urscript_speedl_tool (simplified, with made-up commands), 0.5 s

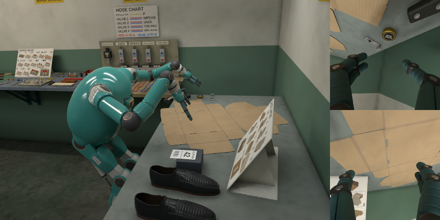R 96 568 1398, 46 87 18, -4 -18 98, 126, tips 0 -75 146, 12 74 147, -12 74 147. L 201 611 2046, 65 71 26, -45 9 89, 74, tips 0 46 145, 12 -45 147, -12 -45 146. Base. Camera 735, -2 37 93, 100 6 0

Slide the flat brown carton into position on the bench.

right: speedl(in_tool([-0.086, -0.115, 0.078, 0.16, -0.48, -0.30]), a=5)
right: rq_move(0)
right: set_thumb([0.000, 0.000, 0.000])
right: set_index([0.000, 0.000, 0.000])
right: set_middle([0.000, 0.000, 0.000])
left: speedl(in_tool([0.000, 0.000, 0.000, 0.00, 0.00, 0.00]), a=5)
left: rq_move(104)
left: set_thumb([0.000, 0.000, 0.000])
left: set_index([0.000, 0.000, 0.000])
left: set_middle([0.000, 0.000, 0.000])
set_base([0.000, 0.000, 0.000])
